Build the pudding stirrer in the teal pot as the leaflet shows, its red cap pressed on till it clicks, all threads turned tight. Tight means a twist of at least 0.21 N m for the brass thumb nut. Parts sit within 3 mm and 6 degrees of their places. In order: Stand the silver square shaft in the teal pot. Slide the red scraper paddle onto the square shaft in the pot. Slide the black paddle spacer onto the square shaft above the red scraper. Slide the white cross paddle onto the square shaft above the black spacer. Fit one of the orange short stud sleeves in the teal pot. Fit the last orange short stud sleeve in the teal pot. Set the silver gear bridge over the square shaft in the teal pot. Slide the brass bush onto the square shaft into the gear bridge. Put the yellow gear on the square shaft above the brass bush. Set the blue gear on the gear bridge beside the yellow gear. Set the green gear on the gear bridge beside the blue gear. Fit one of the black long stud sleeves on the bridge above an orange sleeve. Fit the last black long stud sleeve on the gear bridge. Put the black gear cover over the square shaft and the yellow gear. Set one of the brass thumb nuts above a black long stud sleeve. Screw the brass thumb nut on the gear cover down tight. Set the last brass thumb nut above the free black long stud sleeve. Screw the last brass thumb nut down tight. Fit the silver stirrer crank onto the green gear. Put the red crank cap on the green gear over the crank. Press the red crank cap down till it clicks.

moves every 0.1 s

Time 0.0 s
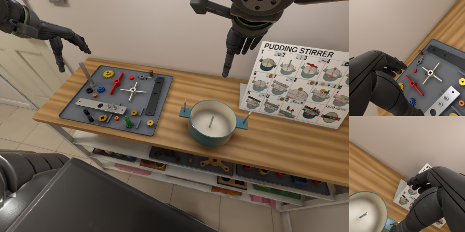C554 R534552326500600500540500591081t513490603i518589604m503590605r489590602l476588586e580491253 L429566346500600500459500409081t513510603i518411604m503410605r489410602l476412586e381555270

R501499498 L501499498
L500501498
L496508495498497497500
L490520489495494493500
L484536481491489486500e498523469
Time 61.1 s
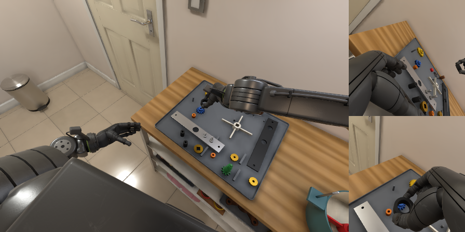C554 R529599334459590515533499594016t513519604i512557605m505538553r492536547l482535543e604547268 L467615312599503488490464407081t513510603i518411604m503410605r489410602l476412586e418607220

R509498472500513500500
hold
hold
Rt501510498i502490497m500500499
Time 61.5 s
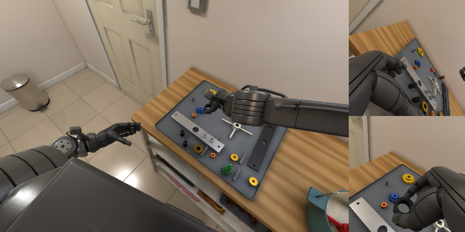C554 R531599329460590519541499591016t513519604i512557605m505538553r492536547l482535543e606548266 L467615312599503488490464407081t513510603i518411604m503410605r489410602l476412586e418607220

Rt501506499i501493499
Rm500500501r500500501l500500501
hold
B499498499
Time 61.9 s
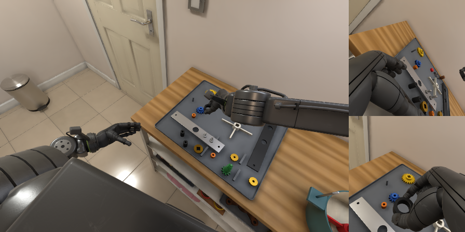C554 R531599329460590518541499591017t514518604i512557606m505538554r492536548l481535544e606548266 L467615312599503488490464407081t513510603i518411604m503410605r489410602l476412586e418607220

B498491496
R501499498 B496481492
B493471488
B490462483
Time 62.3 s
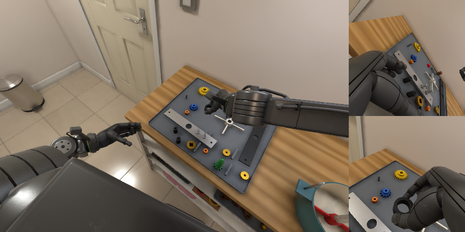C554 R531599328460590518541500591017t514518604i512557606m505538554r492536548l481535544e607548265 L467615311599503488490464407081t513510603i518411604m503410605r489410602l476412586e419607218

B488453479
B486446476
B484441474
B483437473
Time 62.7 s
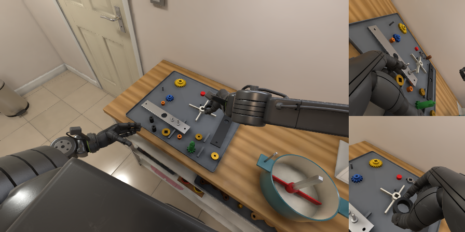C554 R531599328460590518541500591017t514518604i512557606m505538554r492536548l481535544e603548269 L467615311599503488490464407081t513510603i518411604m503410605r489410602l476412586e415607220

B482434471
B482432470
B482433470
B483435472
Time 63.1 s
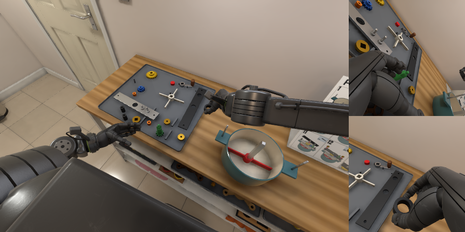C554 R530599329460590518541499591017t514518604i512557606m505538554r492536548l481535544e602548270 L466614312599503488490464407081t513510603i518411604m503410605r489410602l476412586e415607221

B483438473
B485443475
B487450478
B489457481
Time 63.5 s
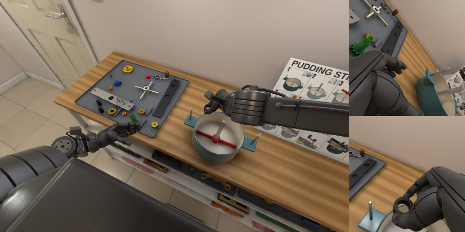C554 R530599329460590518541499591017t514518604i512557606m505538554r492536548l481535544e603548269 L466614312599504488490464407081t513510603i518411604m503410605r489410602l476412586e415607221

B491465485
B494475489
B496486493
hold
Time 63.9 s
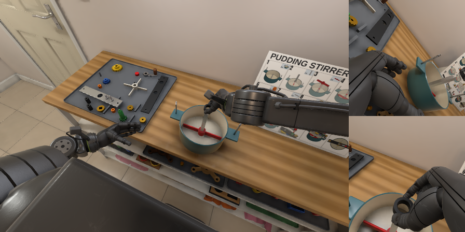C554 R530599329460590518541499591017t514518604i512557606m505538554r492536548l481535544e604548267 L466614312599504488490464407081t513510603i518411604m503410605r489410602l476412586e416607221

hold
hold
hold
hold
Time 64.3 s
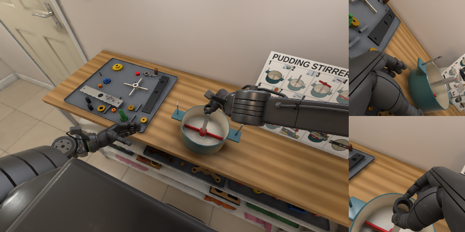C554 R531599329460590518541500591017t514518604i512557606m505538554r492536548l481535544e606548266 L467615312599503488490464407081t513510603i518411604m503410605r489410602l476412586e418607220

R503503497502500498500
R503507497503500495500
R502512498t499506499i501492498m500500501l501499501
R501513498
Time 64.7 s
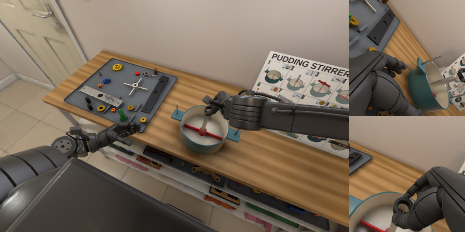C554 R532602329464591520541496591017t513518604i512557605m505538554r492536548l482534544e606549267 L467615312599503488490464407081t513510603i518411604m503410605r489410602l476412586e418607220

R501510498
hold
hold
R500499499
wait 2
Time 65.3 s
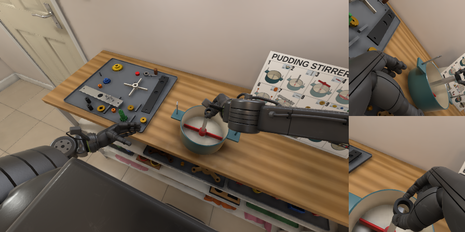C554 R532604328464591521541495591017t513517605i512557605m505538554r492536548l482534544e606551267 L467615312599503488490464407081t513510603i518411604m503410605r489410602l476412586e418607220

hold
Rt501507499i501493498
R500500499
hold
hold
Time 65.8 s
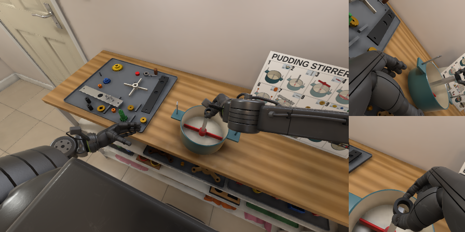C554 R532604329464591521541495591017t513517605i512557605m505538555r492536548l482534544e605551267 L467615312599503488490464407081t513510603i518411604m503410605r489410602l476412586e418607220

R499501501499500501500
R499502502498500502500
R499503501
R499504500
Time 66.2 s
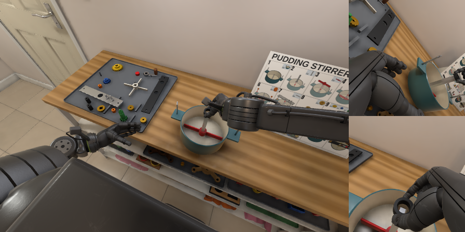C554 R531605329463591519541498591017t513517605i512557605m505538555r492536548l482534544e605551267 L467615312599503488490464407081t513510603i518411604m503410605r489410602l476412586e418607220

R500505499500500501500
R500505499
hold
hold
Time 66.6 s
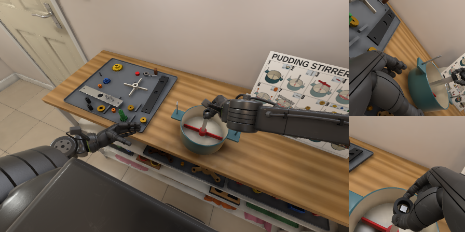C554 R531607329462591519541498591017t513517605i512557605m505538555r492536548l482534544e605552267 L467615312599503488490464407081t513510603i518411604m503410605r489410602l476412586e418607220

hold
R500505498500500501500
R500512497
R501521498e500513499
R501528498500500501500e498516500
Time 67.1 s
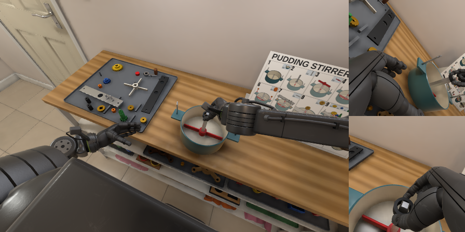C554 R531610329461590519541499591017t513517605i512557605m505538555r492536548l482534544e605555267 L467615312599503488490464407081t513510603i518411604m503410605r489410602l476412586e418607220

R500531499e498517500
R500533498e496521500
R500532499e496520500
R500533498e496521499
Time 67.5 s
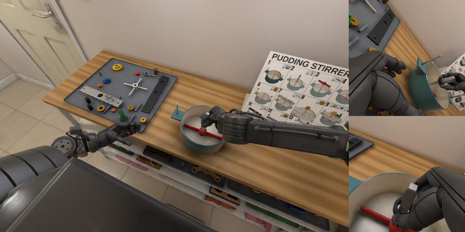C554 R531623329460590519541499591017t513517605i512557605m505538555r492536548l482534544e604563267 L467614312599503488490464407081t513510603i518411604m503410605r489410602l476412586e418607220

R501532499e495521499
R500531498e495519499
R500522499e496514499
R500513499
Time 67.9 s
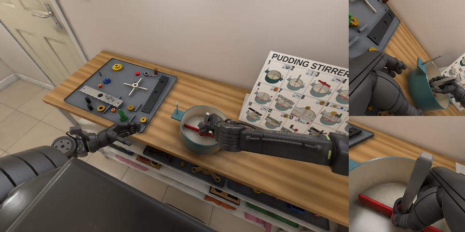C554 R531632329461590519541499591017t513517605i512557605m505538555r492536548l482534544e602568267 L467615312599503488490464407081t513510603i518411604m503410605r489410602l476412586e418607220

hold
hold
hold
Rt501506499i501495499
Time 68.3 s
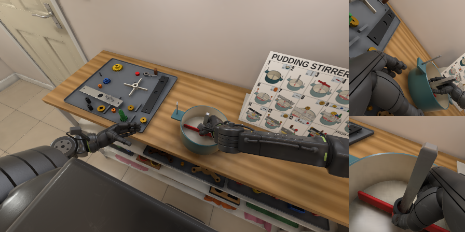C554 R531634329461590519541499591018t513517605i512557605m505538555r492536548l482534544e602569266 L467615312599503488490464407081t513510603i518411604m503410605r489410602l476412586e418607220

Rt500502500i500498500
Rt500499500i500501500
Rt500498500i500501500
Rt500498500i500502500
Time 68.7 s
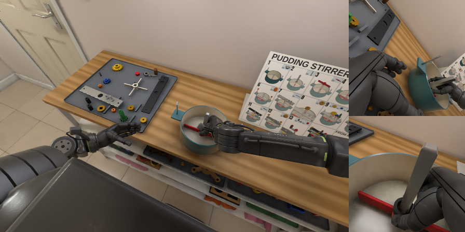C554 R531634329461590519541499591020t513516605i512558605m505538555r492536548l482534544e602569266 L467615312599503488490464407081t513510603i518411604m503410605r489410602l476412586e418607220

Rt500498500i500502500
Rt500495500i500507500m500500501r500500501l500500501
Rt500494500i500509500m500499504r500500503
Rt500496500m500499506r500498505
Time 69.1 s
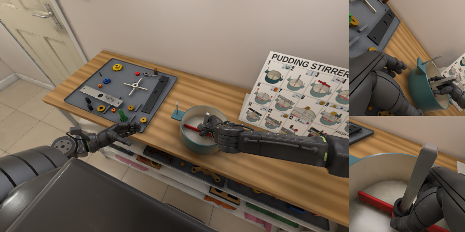C554 R531634329461590519541499591027t513511605i512565605m505537556r492536550l482534545e602569266 L467615312599503488490464407081t513510603i518411604m503410605r489410602l476412586e418607220

Rl500500501
Rm500500503r500500502l500500501
Rm500500502r500500502l500500501
R500497499l500500501
R500486499l500500501
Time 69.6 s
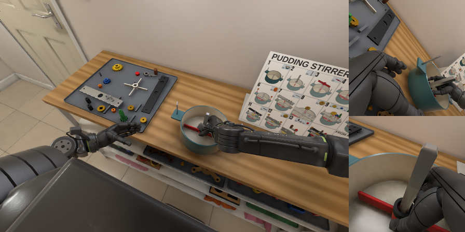C554 R531633329461590519541499591031t513510605i512568605m505537562r492534555l482534547e602569266 L467615312599503488490464407081t513510603i518411604m503410605r489410602l476412586e418607220

R501472499r500500501l500500501
R501459498l500500501e507474501
R500451499l501499503e507467502
R500446499e505464502
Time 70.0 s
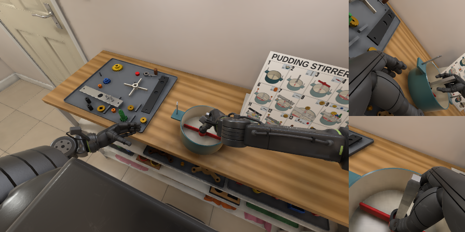C554 R531622329461590519541499591031t513510605i512568605m505537562r492534555l482534548e604562267 L467615312599503488490464407081t513510603i518411604m503410605r489410602l476412586e418607220

R500445499l500500501e505466500
R500447499l500500501e504467499
R500454498e503471498 Le499500500
R500469498
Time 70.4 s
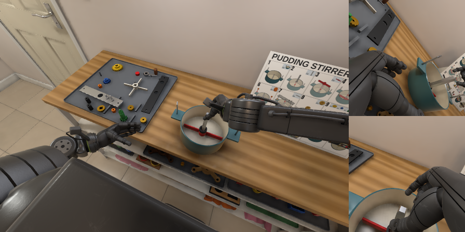C554 R531603329461590519541499591031t513510605i512568605m505537562r492534555l482533550e606550266 L467615312599503488490464407081t513510603i518411604m503410605r489410602l476412586e418607220

hold
R500495499
hold
hold
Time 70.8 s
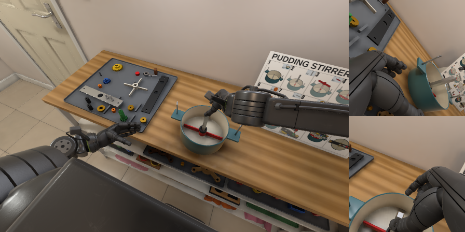C554 R531600329461590519541499591031t513510605i512568605m505537562r492534555l482533551e606548266 L467615312599503488490464407081t513510603i518411604m503410605r489410602l476412586e418607220

B500501501
B502506504
B505517510
B508529518
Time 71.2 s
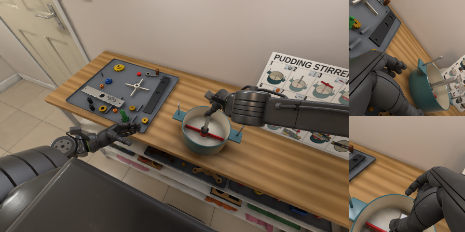C554 R531599329460590519541499591031t513510605i512568605m505537562r492534555l482533551e602548270 L466614312599504488490464407081t513510603i518411604m503410605r489410602l476412586e414607222

B511541526
B514550531
B515557535
B516560538
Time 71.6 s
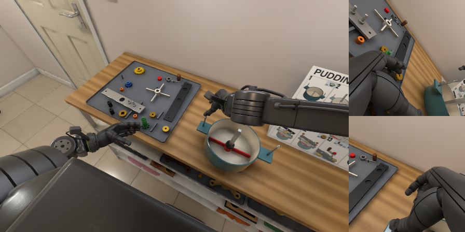C554 R531600329460590519541499591031t513510605i512568605m505537562r492534555l482533551e606548266 L466615312599503488490464407081t513510603i518411604m503410605r489410602l476412586e417607220

R500499498 B516562540
B516561539
B515557536
B514551532
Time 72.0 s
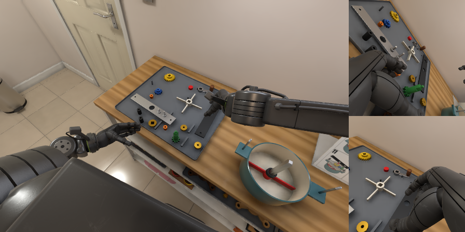C554 R531600329461590519541499591031t513510605i512568605m505537562r492534555l482533551e607548266 L467615311599503488490464407081t513510603i518411604m503410605r489410602l476412586e418607219

B512543527
B509533521
B506521513
B502509506
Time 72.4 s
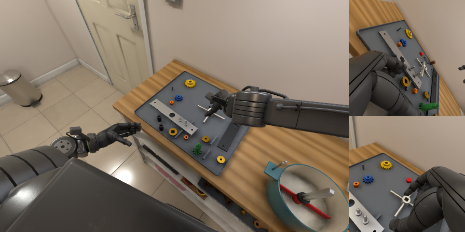C554 R532600328461590518541499591031t513510605i512568605m505537562r492534555l482533551e608548265 L467615311599503488490464407081t513510603i518411604m503410605r489410602l476412586e419607218

hold
hold
hold
hold
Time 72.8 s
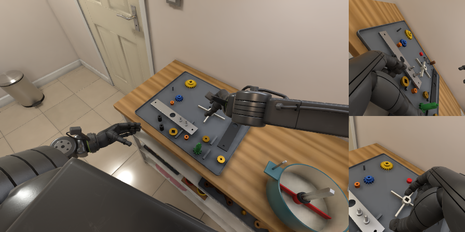C554 R531600329460590519541499591031t513510605i512568605m505537562r492534555l482533551e605548267 L466614312599503488490464407081t513510603i518411604m503410605r489410602l476412586e417607220

hold
hold
hold
hold
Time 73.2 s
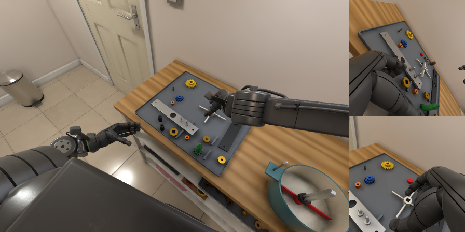C554 R531600329461590519541499591031t513510605i512568605m505537562r492534555l482533551e606548266 L467615312599503488490464407081t513510603i518411604m503410605r489410602l476412586e418607220

R504500504500493500500t500503500i501497500l500500499
R506500511500486500500t500508499i501492499m500500499r500500499l500500498
R510500518500480500500t500501500i500499500m500500501r499500500l500499500
R512500521500479500500i500503500m500500501
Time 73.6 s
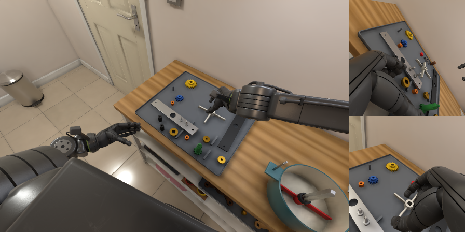C554 R533600332459590513528499596023t513514604i513563605m505537562r492534555l482533549e608547265 L467615312599503488490464407081t513510603i518411604m503410605r489410602l476412586e418607220

R513502523500478501500r500500501l500500501
R513507524500479501500i500502500e497491502
R514517525500479501500e493496507
R515528527501479500500e489508512 Le501500500
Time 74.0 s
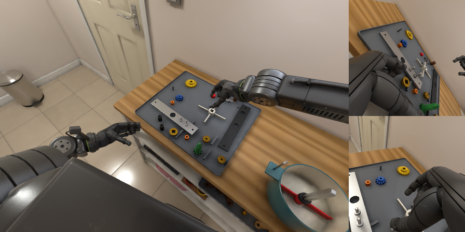C554 R537602340456590501503500600028t513511605i513568605m505537563r492534556l482533550e607544265 L467614312599503488490464407081t513510603i518411604m503410605r489410602l476412586e417607220

R515538529501479500500e486527515
R516546530501479500500
R515549529500479500500
R514550527500480500500
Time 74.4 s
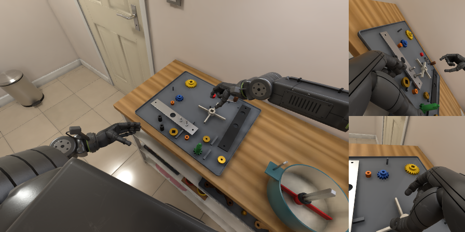C554 R542617351457590490478500597028t513511605i513568605m505537563r492534556l482533550e602557270 L467614312599503488490464407081t513510603i518411604m503410605r489410602l476412586e418607220

R510547518500485500500
R505542509501491500500
R502528502501496500500
hold
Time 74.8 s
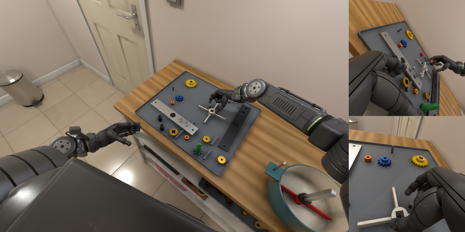C554 R545632356459590484464500593028t513511605i513568605m505537563r492534556l482533550e592573272 L467614311599503488490464407081t513510603i518411604m503410605r489410602l476412586e418607219

hold
hold
hold
R500504499
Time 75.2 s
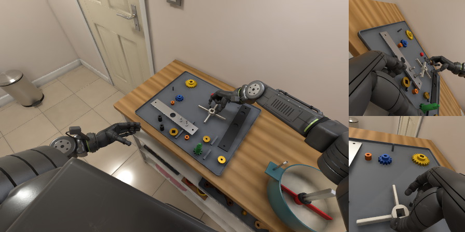C554 R545632356459590485464500593028t513511605i513568605m505537563r492534556l482533550e592573273 L467614312599503488490464407081t513510603i518411604m503410605r489410602l476412586e418607220

R500509499500499500500
R499514499
R500516499
R500515498
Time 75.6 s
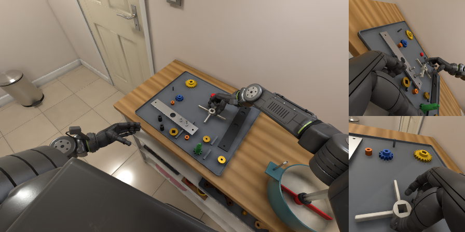C554 R545637356459590484463500593028t513511605i513568605m505537563r492534556l482533550e589576273 L467614312599503488490464407081t513510603i518411604m503410605r489410602l476412586e418607219

R500512498
R500508499
R500505499
hold
